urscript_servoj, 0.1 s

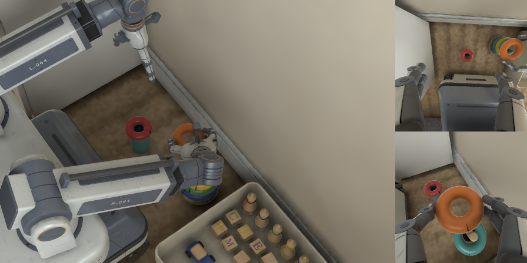R joints 14 67 11 53 -69 -13, 507 -97 238, 29 69 -66, 92 -38 1, 80, tips 0 -52 146, 12 46 147, -12 45 146. L joints -8 101 16 0 -101 98, 475 112 406, 0 0 -100, 0 -100 0, 126, tips 0 75 145, 12 -74 147, -12 -74 147. Torso joints 58. Camera -60 -788 1841, 32 38 -87, 80 -60 4
servoj([0.2432, 1.1724, 0.011, 0.9170, -1.1994, -0.2216]) # right
rq_move(92) # right
set_thumb([0.000, -0.052, 0.146]) # right
set_index([0.012, 0.046, 0.147]) # right
set_middle([-0.012, 0.045, 0.146]) # right
servoj([-0.1356, 1.7623, 0.016, -0.0004, -1.7632, 1.7055]) # left
rq_move(0) # left
set_thumb([0.000, 0.075, 0.145]) # left
set_index([0.012, -0.074, 0.147]) # left
set_middle([-0.012, -0.074, 0.147]) # left
set_torso([0.058])

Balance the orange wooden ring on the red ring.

servoj([0.1243, 1.1524, 0.012, 0.9301, -1.1582, -0.2140]) # right
rq_move(123) # right
set_thumb([0.000, -0.041, 0.146]) # right
set_index([0.012, 0.033, 0.146]) # right
set_middle([-0.012, 0.036, 0.146]) # right
